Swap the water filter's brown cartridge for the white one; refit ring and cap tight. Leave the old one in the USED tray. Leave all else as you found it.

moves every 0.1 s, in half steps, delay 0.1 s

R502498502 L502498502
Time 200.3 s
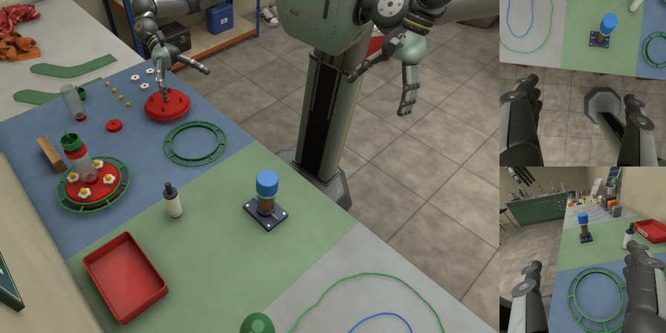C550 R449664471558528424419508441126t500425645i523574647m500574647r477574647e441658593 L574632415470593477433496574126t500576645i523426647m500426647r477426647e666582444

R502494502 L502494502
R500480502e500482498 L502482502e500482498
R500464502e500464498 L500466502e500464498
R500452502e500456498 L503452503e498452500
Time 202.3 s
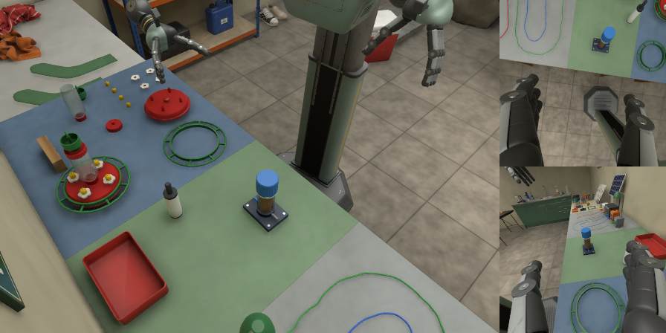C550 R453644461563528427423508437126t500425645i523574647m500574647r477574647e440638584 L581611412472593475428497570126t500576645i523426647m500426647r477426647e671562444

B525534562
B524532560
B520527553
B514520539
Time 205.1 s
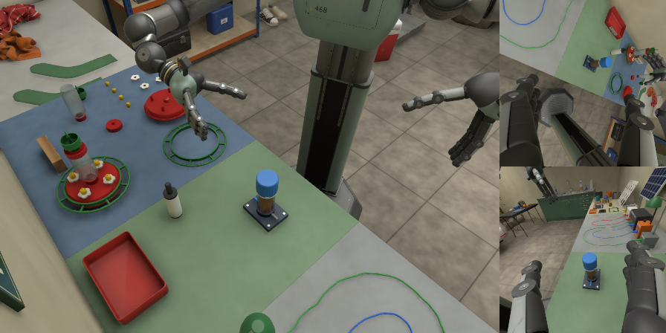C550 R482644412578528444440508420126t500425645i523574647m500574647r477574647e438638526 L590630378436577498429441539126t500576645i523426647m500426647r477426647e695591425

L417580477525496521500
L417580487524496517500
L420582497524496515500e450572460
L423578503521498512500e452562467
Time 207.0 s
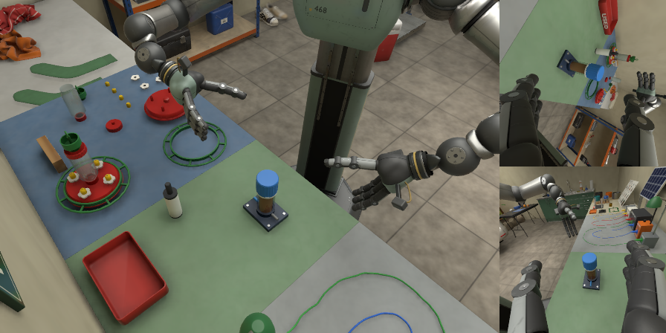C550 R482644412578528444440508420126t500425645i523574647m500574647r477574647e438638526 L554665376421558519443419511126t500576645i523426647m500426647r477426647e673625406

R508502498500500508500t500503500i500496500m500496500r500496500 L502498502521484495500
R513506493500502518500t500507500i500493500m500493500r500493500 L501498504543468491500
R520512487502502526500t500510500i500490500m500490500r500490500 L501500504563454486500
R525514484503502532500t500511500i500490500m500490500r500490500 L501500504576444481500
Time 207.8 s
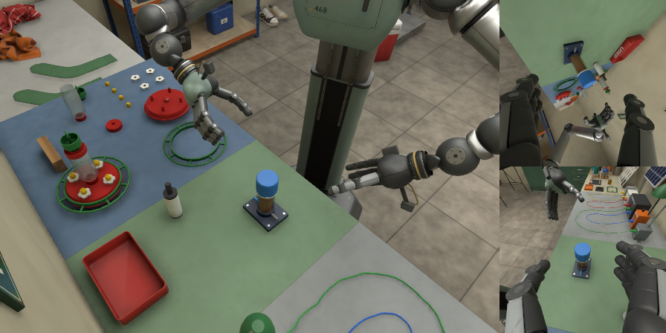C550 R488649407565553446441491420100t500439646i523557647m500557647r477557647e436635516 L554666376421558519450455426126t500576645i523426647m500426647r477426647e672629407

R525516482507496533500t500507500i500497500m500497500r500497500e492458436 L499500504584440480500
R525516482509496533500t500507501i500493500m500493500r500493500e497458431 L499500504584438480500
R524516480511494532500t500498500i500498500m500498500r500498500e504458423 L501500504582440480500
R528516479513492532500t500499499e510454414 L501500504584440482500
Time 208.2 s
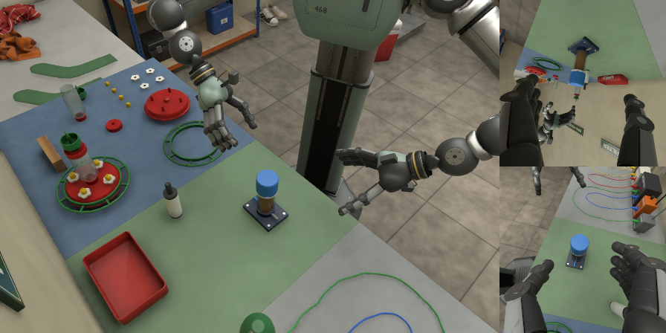C550 R493653402550571451446481418087t500445645i523550646m500550646r477550646e435626504 L554666376421558519490517402126t500576645i523426647m500426647r477426647e670633408

R528516479515494530500t500502499e516450413 L500500502582440482500
R529516481515492532500e524448411 L501500504584440480500
R527518482517490529500e531444409 L501500504584440480500
R528518479518490527500e536432412 L501500504582440480500
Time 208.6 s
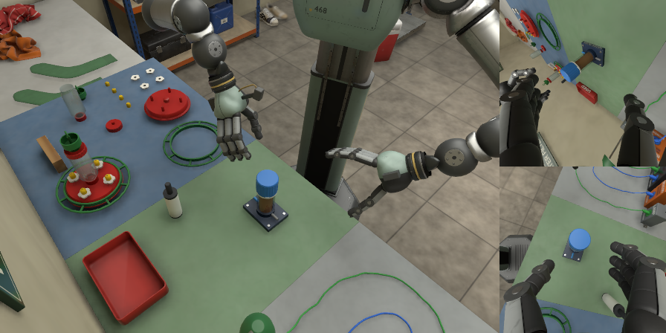C550 R499658398534586462457478412086t500446645i523550647m500550647r477550647e438616485 L554666376421558519536570438126t500576645i523426647m500426647r477426647e668636408

R528518479520490526500e544422413 L499500504584438480500e492508500
R528516479520488526500e555420414 L499498504584438480500e497498497
R528518479522488524500e568422416 L499498504584438480500e497498497
R526518480523488522500e577432422 L499500504582440482500e496502499
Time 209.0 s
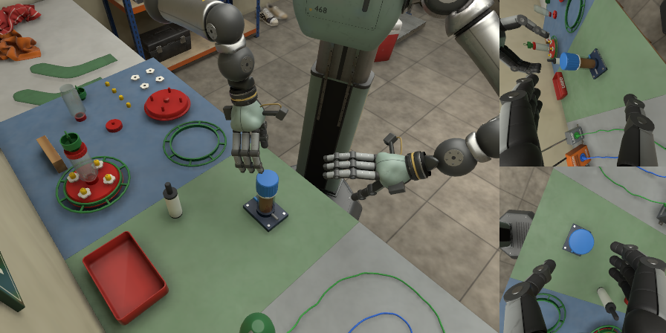C550 R505663393518596478469484406085t500448645i523550647m500550647r477550647e448600467 L553667377421558519560579511126t500576645i523426647m500426647r477426647e667638409

R522516481521490520500e581444431 L499500504582440482500e498500498
R519514486518490517500e579456442 L499500504582442480500
R514510489517492511500e566468457 L499498504576446481500
R509506494511494506500e551482470 L499498504562454484500e500496498
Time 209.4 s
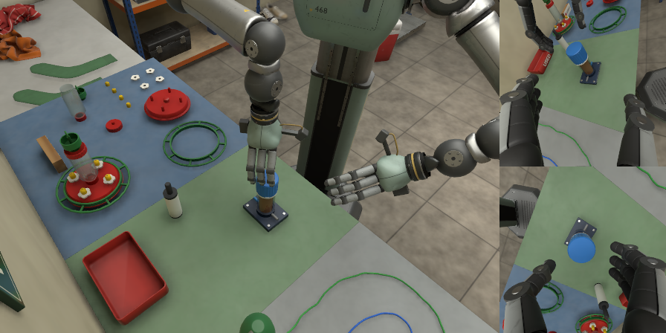C550 R510667389504600495478496402085t500448645i523550647m500550647r477550647e464587452 L553667377421558519549541577126t500576645i523426647m500426647r477426647e667639409

R506504499e529490483 L497500505550462487500
R500500502500500502500e513498493 L497498505537472492500
R499498504 L499498504520486496500e498500498
L500498502506496499500
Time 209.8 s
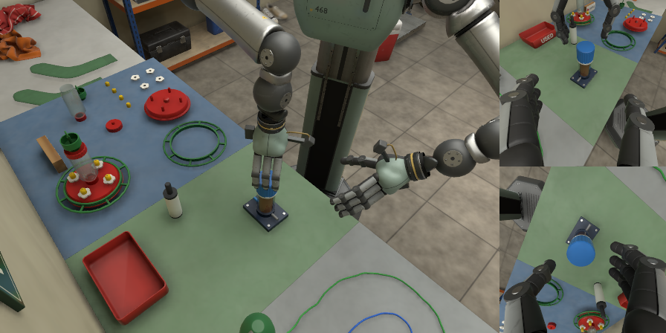C550 R511668387500600500481500402085t500448645i523550647m500550647r477550647e471584448 L553667377420558519525502597126t500576645i523426647m500426647r477426647e667639409

L500498502
hold
hold
hold
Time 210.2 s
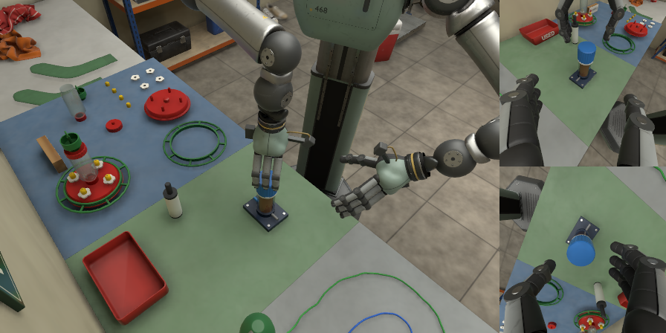C550 R511668387500600500481500402085t500448645i523550647m500550647r477550647e471583448 L553667377420557519523499597126t500576645i523426647m500426647r477426647e667638409

R499498506 L497498505
R497498507
L497498505
R499498504
hold
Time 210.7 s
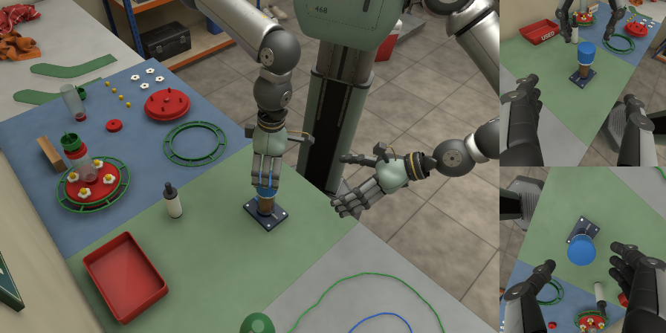C550 R511668388500600500480500402085t500448645i523550647m500550647r477550647e470584448 L553667377420557519523499597126t500576645i523426647m500426647r477426647e667639409

hold
R499512504t500505500i500496500m500496500r500496500e505500497
R497528505t500508500i500493500m500493500r500493500e505500497
R497540505t500511500i500490500m500490500r500490500e505500497
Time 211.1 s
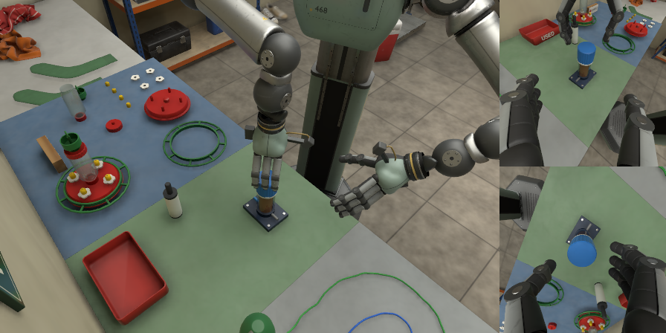C550 R511670388500600500480500402081t500449645i523548647m500548647r477548647e471583448 L553667377420557519523499597126t500576645i523426647m500426647r477426647e667639409

R497544505t500510500i500489500m500489500r500489500e505500497
R497542505i500488500m500488500r500488500e511500494
R497538505t500505500i500488500m500488500r500488500e511502494
R497530505t500507500i500488500m500488500r500488500e507510494
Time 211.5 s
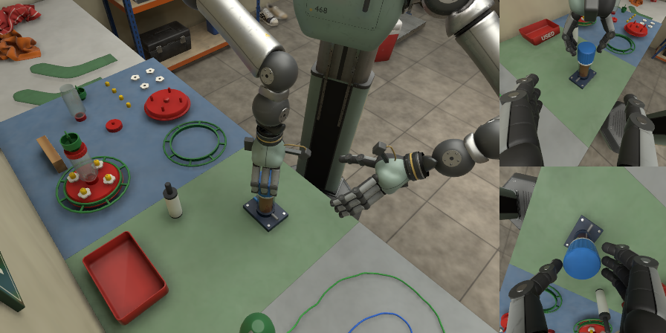C550 R510680388500600500480500402059t500459645i523536647m500536647r477536647e472583448 L553667377420557519523499597126t500576645i523426647m500426647r477426647e667639409

R497522507t500509500i500495500m500501500r500495500e500512498
R497512507t500500501i500495500m500501500r500495500
R499504504t500506499i500498499m500494499r500498499
Rt500518496i500491498m500484497r500491498
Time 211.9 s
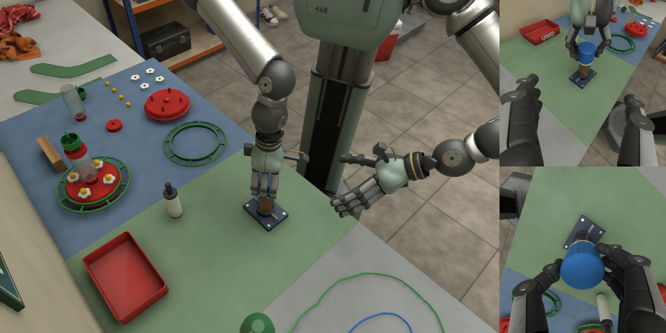C550 R510684389500600500480500402055t500463645i523528647m500535647r477527647e472584447 L553667377420557519523499597126t500576645i523426647m500426647r477426647e667638409

R498500502500498500500t500532490i500485496m500478495r500485496
Rt500534488i500483495m500477494r500484495
R499498504500498500500t500535487i500482495m500475494r500484495
R499498504500480500500
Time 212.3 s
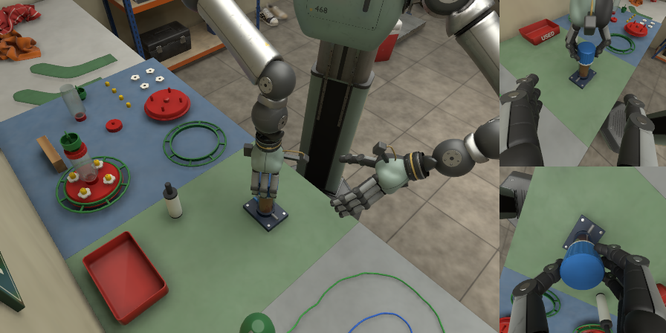C550 R510684389500600500481500402051t500465645i523525646m500533647r477524646e472584447 L553667377420557519523499597126t500576645i523426647m500426647r477426647e667639409

R498498502500454500500
R498498502500424500500
R499498504498402498500
R499498504498392498500
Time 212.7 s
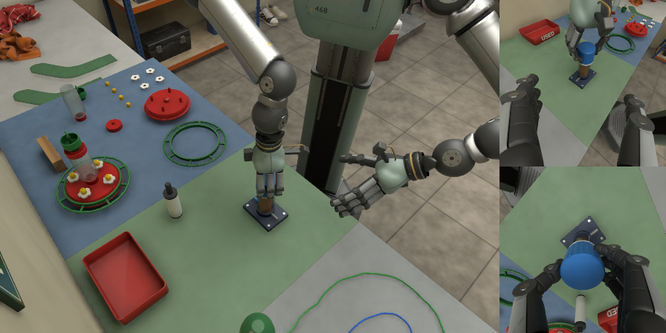C550 R510684389500600500523500403050t500465645i523525646m500533647r477524646e473583447 L553667377420557519523499597126t500576645i523426647m500426647r477426647e667639409

R499496504500392500500
R501496504498390500500
R501498504498392500500e522470497
R501496504498392500500
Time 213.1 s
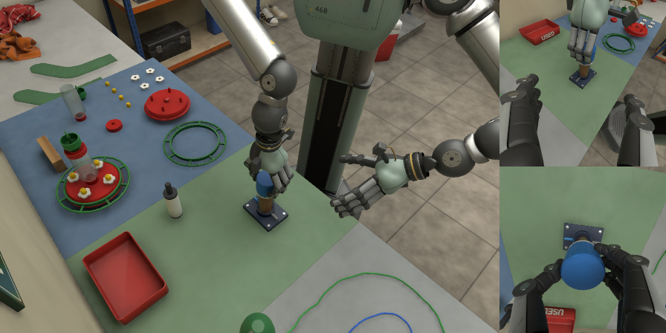C550 R510684389500600500586500450050t500466644i523526646m500534647r477524646e475578447 L553667377420557519523499597126t500576645i523426647m500426647r477426647e667639409

R499496504500392498500
R499496504500394498500e512488497
R499496504498392500500m500474493e505500497
R499496504498394498500
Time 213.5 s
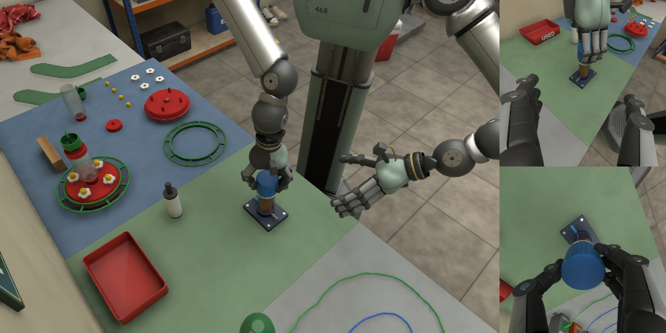C550 R510684388500600501596500529050t500466644i523526646m500534647r477524646e479572447 L553667377420557519523499597126t500576645i523426647m500426647r477426647e667639409

R499496504498394498500e502504498
R499496504498394498500
R499496504498392498500e502504498
R499496504498392500500e500508498
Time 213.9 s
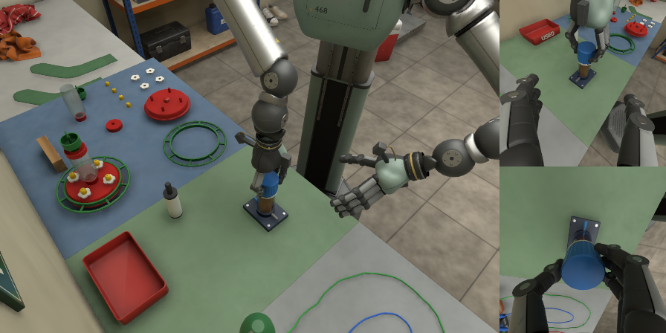C550 R510684389500600501545499589050t500466644i523525646m500534647r477524646e479571447 L553667377420557519523499597126t500576645i523426647m500426647r477426647e667639409

R497496505498390498500e500506498
R497496503498394498500e503502497
R497496503498394498500e503502497
R498496502498392498500e503502497
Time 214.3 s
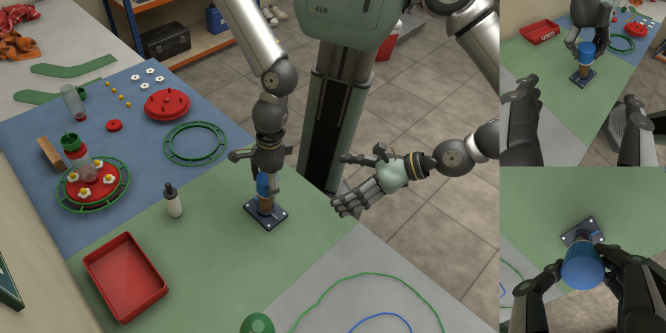C550 R510683389500600501465499594050t500466644i523525646m500534647r477524646e479571447 L553667377420557519523499597126t500576645i523426647m500426647r477426647e667639409

R498496502498394498500e502504498
R498496502498392498500e500502500
R498496502498392498500e502500500
R498496502498392498500e502500500
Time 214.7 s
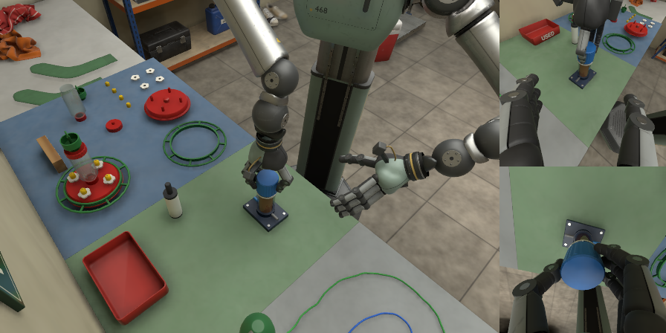C550 R510683389500600501408500539050t500466644i523525646m500534647r477524646e479571447 L553667377420557519523499597126t500576645i523426647m500426647r477426647e667639409

R498496502498400498500e498506498
R498496502498422498500
R498498502500452498500
R498498502500478498500
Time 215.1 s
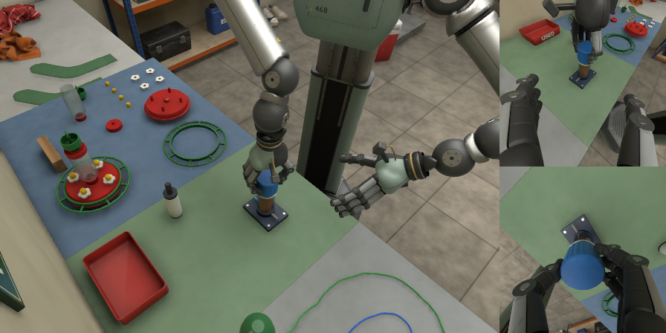C550 R510683389499600500403499475050t500465644i523525646m500534647r477524646e479571447 L553667377420557519523499597126t500576645i523426647m500426647r477426647e667638409

hold
R498498502500498498500
hold
hold
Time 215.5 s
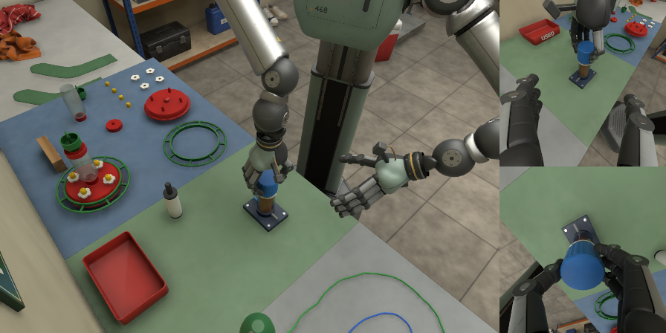C550 R510683389500600500405499469050t500465644i523525646m500534647r477524646e479570447 L553667377420557519523499597126t500576645i523426647m500426647r477426647e667639409

Rt500526492i500487497m500480496r500488497
R498498502502502498500t500509498i500495499m500493499r500496499
R498498502502500498500t500499500i500501500m500501500r500501500
hold
R500498502i500501500m500501500r500501500
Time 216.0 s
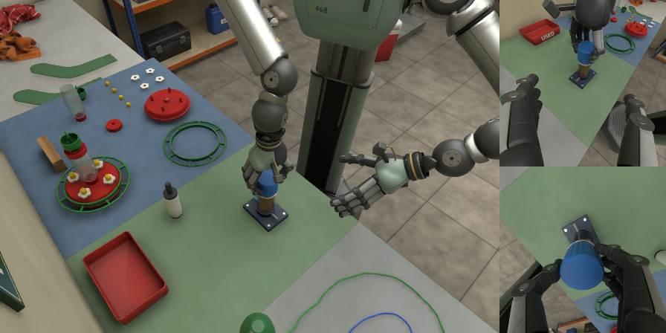C550 R510683389500600500405500469054t500463645i523526646m500535647r477525646e479570447 L553667377420557519523499597126t500576645i523426647m500426647r477426647e667639409

R500498502500504500500t500501500i500501500m500501500r500501500
R500498502500518500500t500498500i500503500m500503500r500503500
R498498502500536500500t500494500i500510500m500507500r500510500
R499498504500568500500t500490500i500515500m500508500r500517500
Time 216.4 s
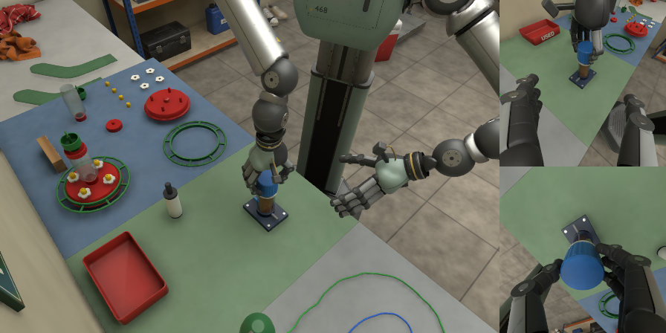C550 R510683388500600500402500478057t500462645i523529646m500537647r477528646e479571447 L553667377420557519523499597126t500576645i523426647m500426647r477426647e667639409

R499500504502596500500t500493500i500512500m500505500r500514500
R499500504502608500500t500497500m500501500r500507500
R499500504502608500500i500502500
R498498502500610502500t500502500
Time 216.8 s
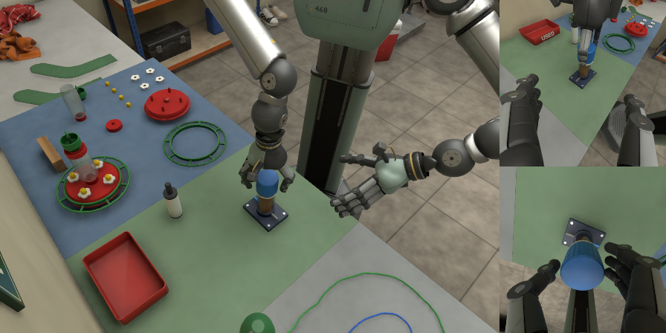C550 R510683389501600500412500547070t500455645i523541646m500542647r477542646e475576447 L553667377420557519523499597126t500576645i523426647m500426647r477426647e667639409

R498498502500610502500
R499498504502610500500
R499500504502610500500
R499500504502610502500e502512498
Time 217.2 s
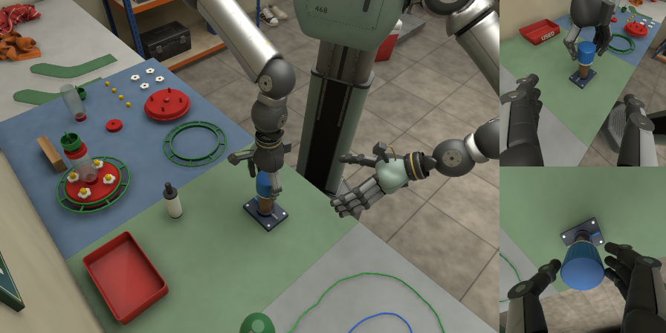C550 R510683389501600500476500597068t500456645i523541646m500542647r477542646e472583447 L553667377420557519523499597126t500576645i523426647m500426647r477426647e667638409

R498498502502608502500e507498496
R500496502500610500500e505500497
R501498504500610500500e503504497
R499500504502612500500e503504497
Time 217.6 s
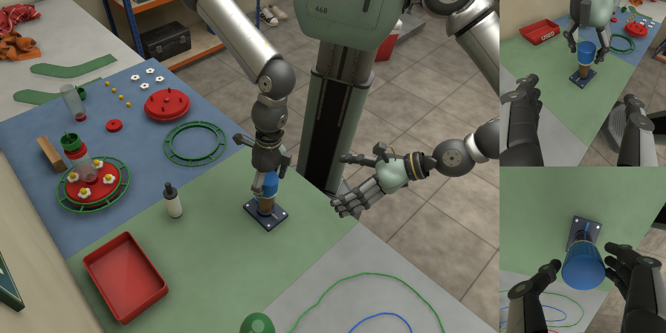C550 R510683389500600500555500583068t500457645i523541646m500542647r477542646e472585447 L553667377420557519523499597126t500576645i523426647m500426647r477426647e667639409

R498498502502610500500e505500497
R498498502502610502500e503506497
R499498504500608502500e505500497
R499500504500608500500e503504497
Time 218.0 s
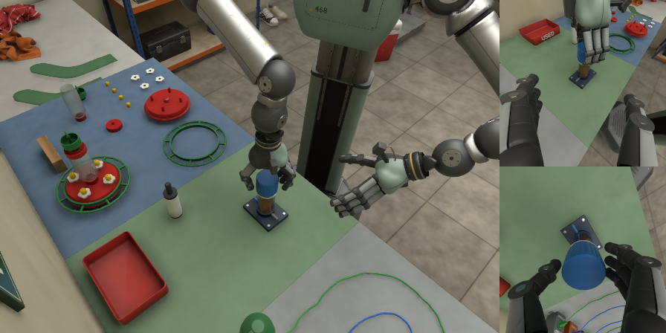C550 R510683389500600501599500515068t500457645i523541646m500542647r477542646e472585447 L553667377420557519523499597126t500576645i523426647m500426647r477426647e667639409

R501498504500610500500e505502497
R499498504502610500500e505502497
R498498502502608500500e505502497
R498498502500598500500
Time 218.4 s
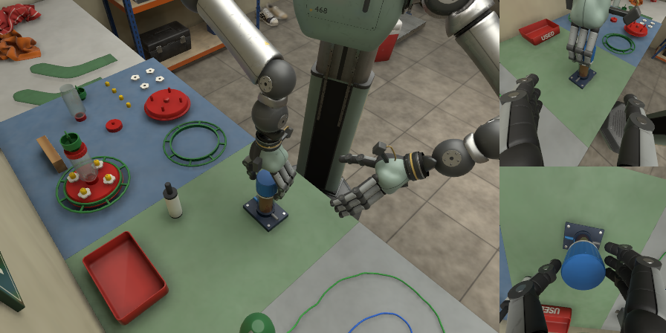C550 R510683389500600500578500437068t500457645i523541646m500542647r477542646e472585447 L553667377420557519523499597126t500576645i523426647m500426647r477426647e667639409

R499498504500584500500e505498497
R499498504500550500500
hold
hold
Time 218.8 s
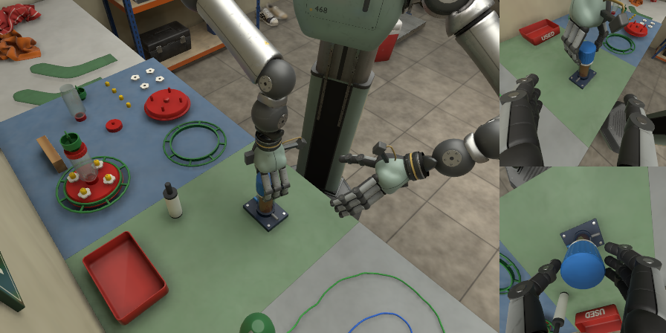C550 R510683389500600500538500408068t500457645i523541646m500542647r477542646e472584447 L553667377420557519523499597126t500576645i523426647m500426647r477426647e667638409

hold
R498498502500500500500t500502500i500498500m500498500r500498500
Rt500505500i500495500m500495500r500495500
Rt500509500i500491500m500492500r500491500
R501498504500492500500t500511500i500489500m500490500r500489500
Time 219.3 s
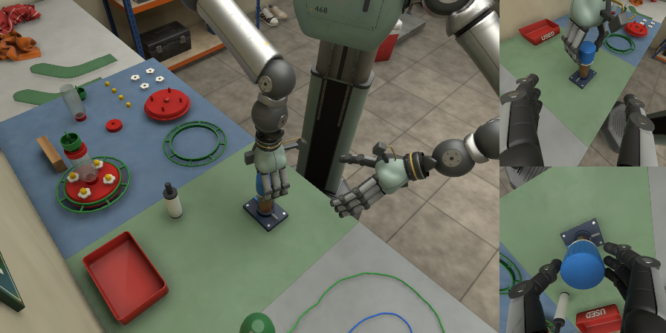C550 R510683389500600500538500408063t500459645i523539646m500539647r477539646e472584447 L553667377420557519523499597126t500576645i523426647m500426647r477426647e667639409

R501498504500454498500t500512500i500488500m500488500r500488500
R498498502498414498500t500502500i500499500m500499500r500499500e514476497
R500498502498396500500t500508499i500500499m500495499r500500499
R501498504498392500500t500514497i500498499m500491498r500498499
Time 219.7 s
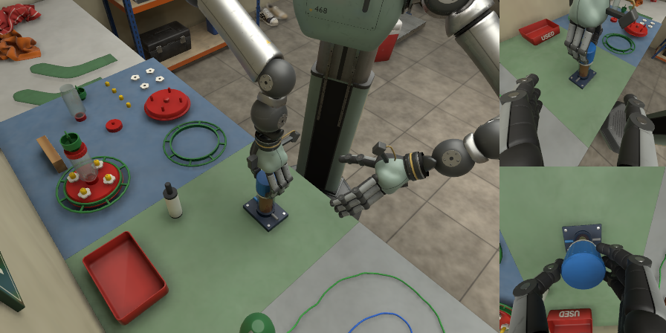C550 R510683389500600500574500433054t500464645i523530647m500536647r477530646e473582447 L553667377420557519523499597126t500576645i523426647m500426647r477426647e667639409

R501498504500392498500t500517496i500495499m500489498r500495499
R501498504500392498500t500519495i500493499m500486497r500493499e523470495
R503498503498394498500i500492499m500485497r500494499
R503498505498392500500m500484497
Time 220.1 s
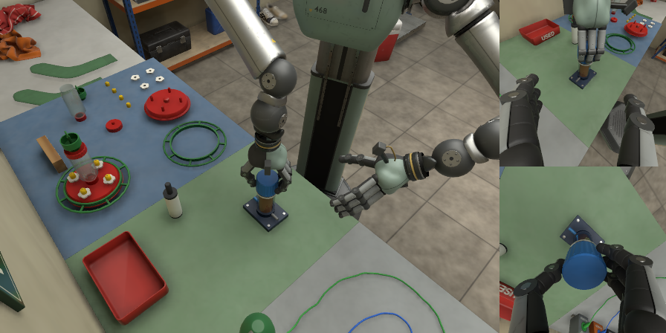C550 R510683388500600501600500508052t500466645i523529646m500536647r477528646e476575447 L553667377420557519523499597126t500576645i523426647m500426647r477426647e667639409

R501496506498392500500i500493499e514488497
R501498506498392498500i500494499e504498499
R501498506500392498500e504500499
R499496506498392500500e503502497
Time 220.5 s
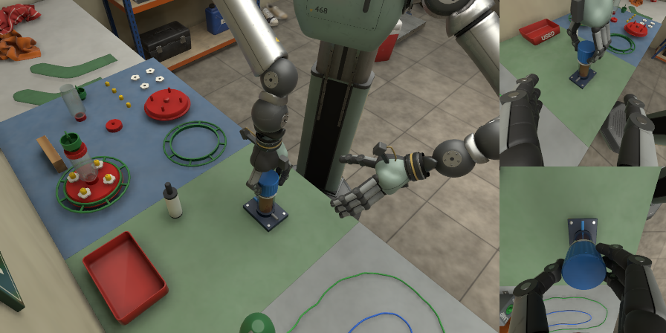C550 R510683388500600500562500578052t500466645i523528646m500536647r477528646e478571447 L553667377420557519523499597126t500576645i523426647m500426647r477426647e667639409

R499498506498394500500e502504498
R499498506498392498500e502504498
R499496506498392498500e502504498
R497498507498394500500e502504498
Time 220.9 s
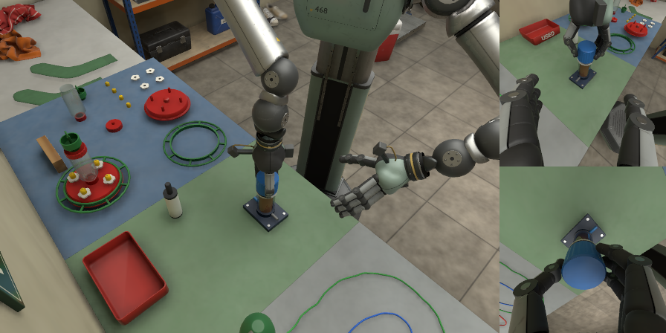C550 R510683388500600500485500599052t500466645i523528646m500536647r477528646e479571447 L553667377420557519523499597126t500576645i523426647m500426647r477426647e667639409

R497498507498394500500e503502497
R497496507498394500500e502504498
R497498505498392498500e498508498
R497498505498392498500e500502500
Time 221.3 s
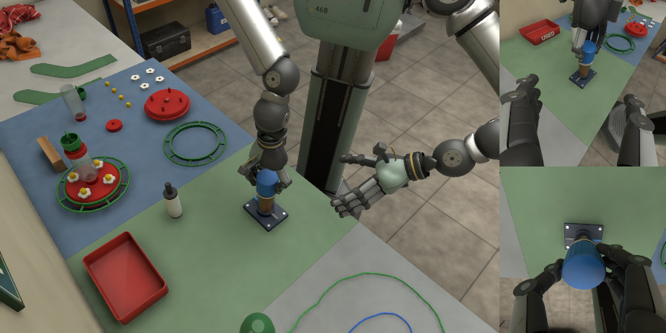C550 R510683389500600501418499557052t500466645i523528646m500536647r477527646e479571447 L553667377420557519523499597126t500576645i523426647m500426647r477426647e667639409

R497498505498394498500e502500500
R497498505498398498500e500506498
R497498503500424498500
R498498502500450498500e503502497
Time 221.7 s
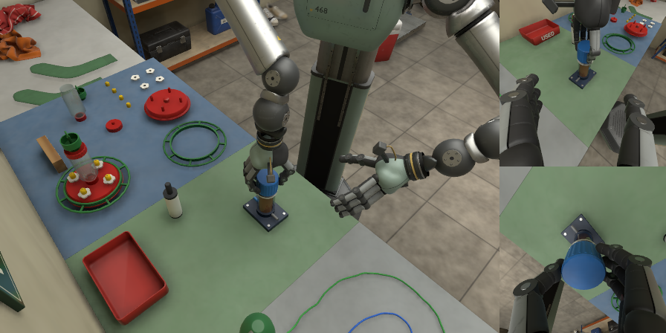C550 R510683389500600500401500485052t500466645i523528646m500536647r477527646e479570447 L553667377420557519523499597126t500576645i523426647m500426647r477426647e667639409

R498498502500476498500
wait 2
Rt500514497i500495499m500489498r500497499
Rt500505499i500498500m500496500r500499500
Rt500499500i500501500m500501500r500501500
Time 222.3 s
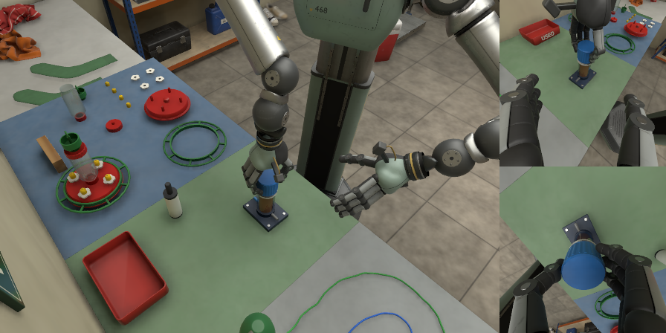C550 R510683389500600500405500469053t500465645i523528646m500536647r477528645e479570447 L553667377420557519523499597126t500576645i523426647m500426647r477426647e667639409

R498498502500502500500
R498498502500516500500i500501500m500501500r500501500
R498498502500536500500t500500499i500502500m500501500r500501500
R498498502500568500500t500498500i500503500m500503500r500503500
R497500503502596500500t500493500i500509500m500506500r500509500
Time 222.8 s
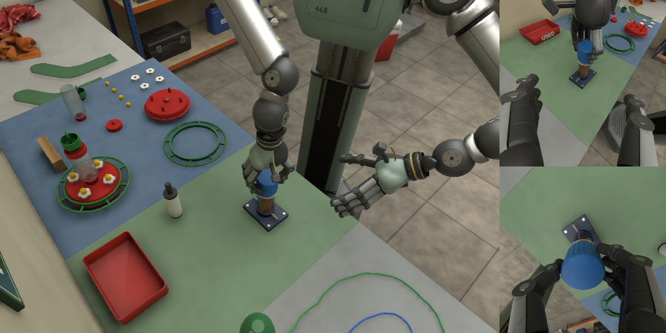C550 R510683389500600500402500482056t500463645i523529646m500537647r477529646e479571447 L553667377420557519523499597126t500576645i523426647m500426647r477426647e667639409

R497500503502608500500t500491500i500511500m500507500r500511501
R498500502500608500500t500493500m500504500r500510501
R501498504500608500500t500498500m500501500
R501498504502608500500m500498499
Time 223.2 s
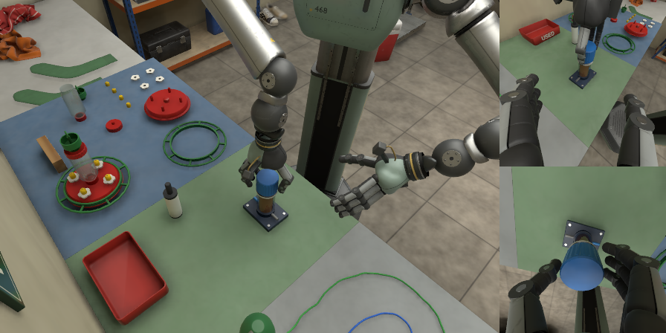C550 R510683388500600500417500556069t500456645i523539646m500543647r477539646e474578447 L553667377420557519523499597126t500576645i523426647m500426647r477426647e667639409

R499498504502612502500m500498500
R499500504502610502500
R498500502500608500500e502508498
R498498502500610500500e505500497
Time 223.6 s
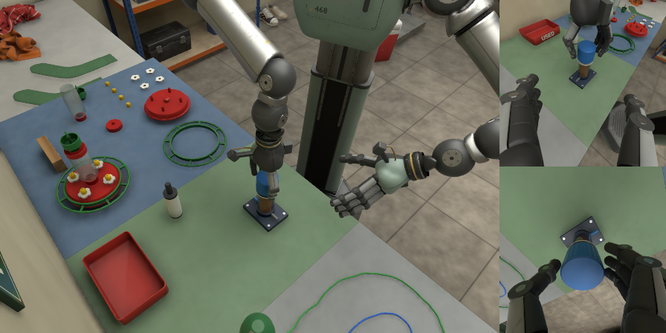C550 R510683389500600501486500599068t500456645i523541646m500542647r477541647e472585447 L553667377420557519523499597126t500576645i523426647m500426647r477426647e667639409

R499496504502610500500e505500497
R499498504502610500500e503506497
R498498502502608502500e505502497
R498500502502610502500e505500497
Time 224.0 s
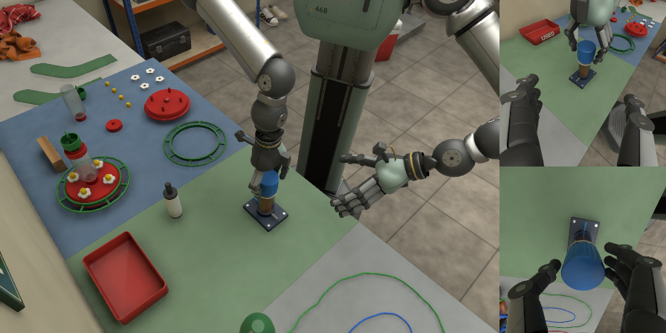C550 R510682389500600500564499577067t500456645i523541646m500541647r477541647e471584448 L553667377420557519523499597126t500576645i523426647m500426647r477426647e667639409

R500498502500610500500e503502497
R501498504500610500500e502496500
R499498504502610500500
R499498504502610500500e503504497
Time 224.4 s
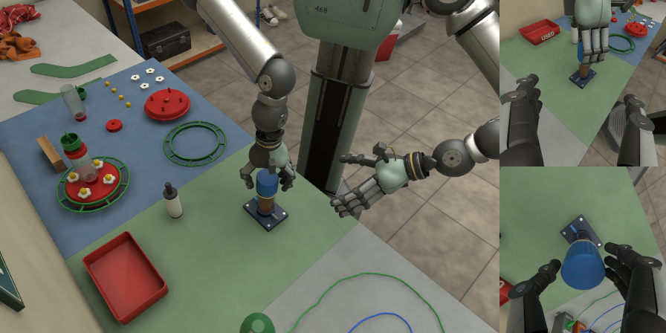C550 R510683389500600500600500505067t500456645i523541646m500541647r477541647e472584447 L553667377420557519523499597126t500576645i523426647m500426647r477426647e667639409

R499500504502608502500e505500497
R498498502500608502500e507498496
R498498502500598500500
R499498504500582500500e502496500
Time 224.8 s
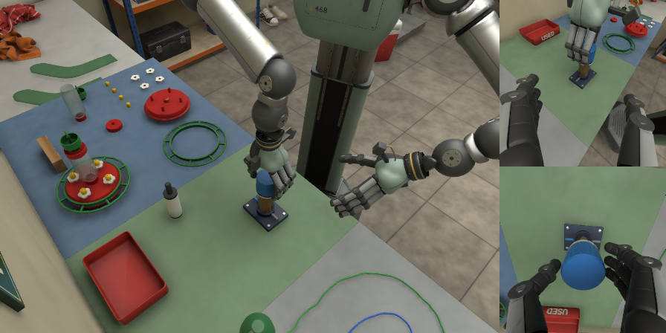C550 R510683389500600500571500430067t500456645i523541646m500541647r477541647e472584447 L553667377420557519523499597126t500576645i523426647m500426647r477426647e667639409

R499500504502550500500
hold
hold
hold
